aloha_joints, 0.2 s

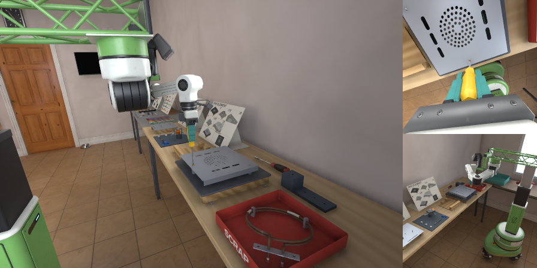R joints -90 83 85 140 -89 -98 139, 557 103 219, 0 0 -100, -15 -99 0, 27. Torso joints 455. Base. Camera 291 -669 479, 36 89 -29, 92 -39 -5
[-1.570, 1.456, 1.488, 2.445, -1.561, -1.713, 2.426, 0.28, 0.455, 0.000, 0.000, 0.000]

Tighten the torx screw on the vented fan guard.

[-1.567, 1.464, 1.465, 2.444, -1.584, -1.722, 2.319, 0.00, 0.455, 0.000, 0.000, 0.000]
